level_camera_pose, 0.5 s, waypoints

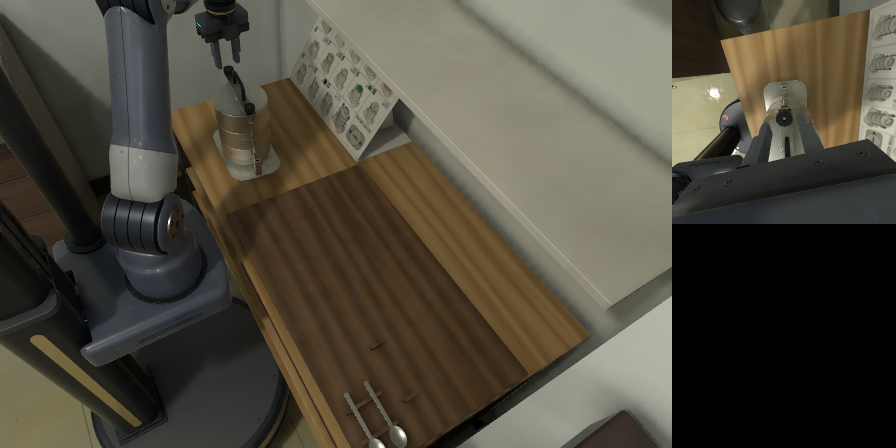R -220 670 981, -1 100 0, 80 1 60, 38. Base. Camera 907, 5 80 59, 100 -7 0
R445668495499600500580501560038 B500500500

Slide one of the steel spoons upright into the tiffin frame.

R455664476494600507581501559038
